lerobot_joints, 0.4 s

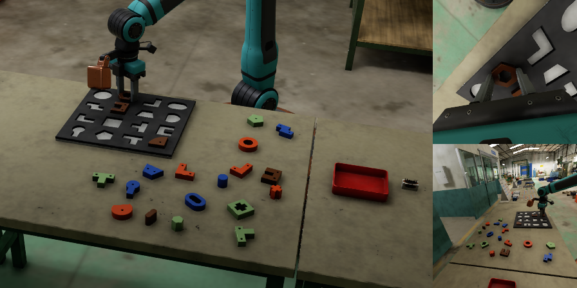R joints 45 -1 112 0 68 -8, 467 -398 29, 0 0 -100, 60 80 0, 47. Camera 2238 -70 1040, -84 -2 -55, -7 100 6
{"j1.pos": 44.5, "j2.pos": -0.5, "j3.pos": 112.2, "j4.pos": 0.2, "j5.pos": 68.1, "j6.pos": -8.0, "grip.pos": 43}

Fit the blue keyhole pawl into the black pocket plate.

{"j1.pos": 44.5, "j2.pos": -0.6, "j3.pos": 112.0, "j4.pos": 0.2, "j5.pos": 68.5, "j6.pos": -8.0, "grip.pos": 57}
